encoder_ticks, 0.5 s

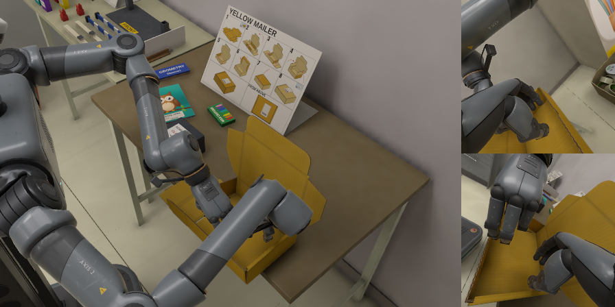R joints 30 65 -21 98 101 -80 -54, 553 -293 922, 1 -1 -100, 18 98 -1, 32, tips 17 22 123, 26 70 125, 6 71 125, -15 71 121. L joints 87 22 -89 103 51 -42 37, 450 -244 929, 18 -5 -98, -21 97 -9, 38, tips 17 -20 123, 26 -74 124, 6 -74 124, -13 -40 66. Torso joints 628. Base. Camera 231 -826 1833, 28 64 -72, 92 -40 0
2395,2791,1813,3162,3199,1137,1432,32,17,22,123,26,70,125,6,71,125,-15,71,121,3035,2297,1040,3222,2633,1576,2464,38,17,-20,123,26,-74,124,6,-74,124,-13,-40,66,628,0,0,2048

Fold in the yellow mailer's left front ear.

2288,2776,1773,3242,3051,1327,1610,31,17,23,124,26,70,125,6,71,125,-15,72,121,2888,2558,1025,3521,2469,1606,2542,38,17,-20,123,26,-74,124,6,-74,124,-13,-40,66,629,0,0,2048
